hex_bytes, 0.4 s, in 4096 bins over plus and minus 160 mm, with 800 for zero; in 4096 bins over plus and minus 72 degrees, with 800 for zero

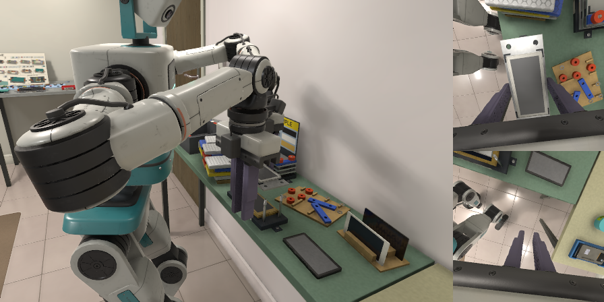R 39 325 505, 0 100 0, 58 0 -82, 20. L 97 370 789, 0 100 1, 89 -1 45, 81. Base. Camera 500, 1 37 93, 100 -2 0

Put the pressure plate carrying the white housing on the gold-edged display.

800800800800800800D897EC7FC88C8008008006A5800800800
